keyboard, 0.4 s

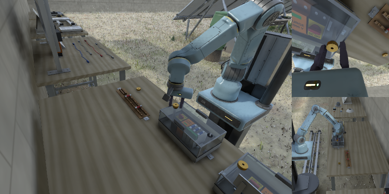R 140 417 577, 0 100 1, -96 0 28, 36. Base. Camera 524, 3 56 83, 100 -5 0

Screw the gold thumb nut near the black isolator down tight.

> d3 r1 s15 q48
